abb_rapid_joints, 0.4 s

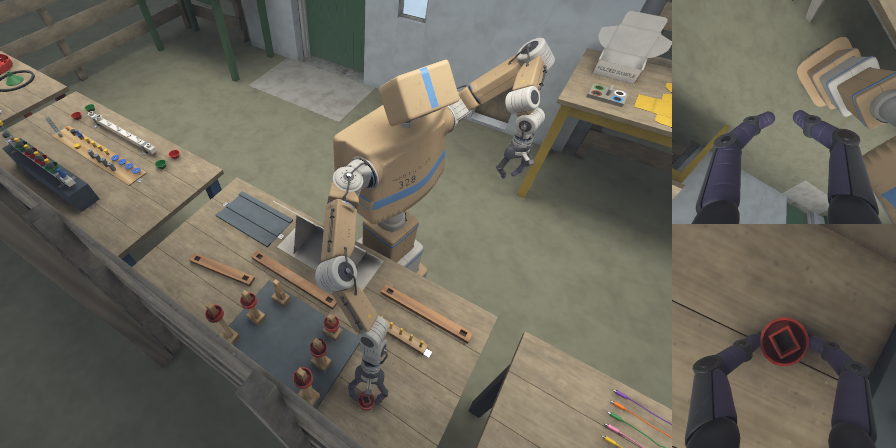R joints 77 53 -122 64 -40 -14 -109, 436 -595 866, 25 -34 -91, -81 -59 0, 54, tips 0 -35 146, 0 35 146. L joints 144 35 -117 126 -73 37 -127, 307 261 1204, 2 4 -100, -53 -85 -5, 20, tips 0 19 146, 0 -18 147. Torso joints 620. Base. Camera 632 -842 2200, -47 40 -79, 68 73 -4
T_ROB_R: MoveAbsJ [77.4,53.1,-122.2,63.9,-39.7,-13.8,-109.4], vmax, fine, tool0;
T_ROB_R: g_MoveTo 53.5;
T_ROB_R: Set_thumb [0.0,-34.9,146.0];
T_ROB_R: Set_index [0.0,35.3,146.4];
T_ROB_L: MoveAbsJ [144.4,35.3,-117.4,125.8,-72.8,36.9,-126.8], vmax, fine, tool0;
T_ROB_L: g_MoveTo 20.4;
T_ROB_L: Set_thumb [0.0,18.7,145.8];
T_ROB_L: Set_index [0.0,-18.3,146.8];
Set_torso [619.7];
Set_base [0.0,0.0,0.0];

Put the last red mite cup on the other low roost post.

T_ROB_R: MoveAbsJ [78.7,54.1,-122.0,65.6,-40.9,-14.3,-109.4], vmax, fine, tool0;
T_ROB_R: g_MoveTo 35.1;
T_ROB_R: Set_thumb [0.0,-21.6,143.7];
T_ROB_R: Set_index [0.0,16.9,143.2];
T_ROB_L: g_MoveTo 20.9;
T_ROB_L: Set_thumb [0.0,19.0,145.8];
T_ROB_L: Set_index [0.0,-18.6,146.9];
Set_base [0.1,0.0,0.0];
